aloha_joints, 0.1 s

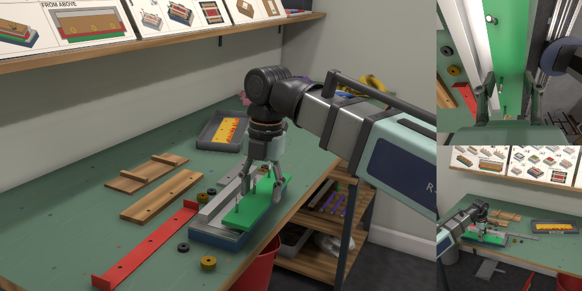R joints 19 100 44 44 0 -100 -114, 560 -176 56, 0 0 -100, -100 -8 0, 55. Torso joints 495. Base. Camera 235 565 469, 47 -81 -36, -86 -51 3
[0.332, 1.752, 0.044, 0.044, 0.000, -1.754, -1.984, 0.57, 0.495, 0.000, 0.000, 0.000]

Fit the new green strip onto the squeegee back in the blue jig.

[0.332, 1.741, 0.044, 0.044, 0.001, -1.743, -1.984, 0.48, 0.496, 0.000, 0.000, 0.000]
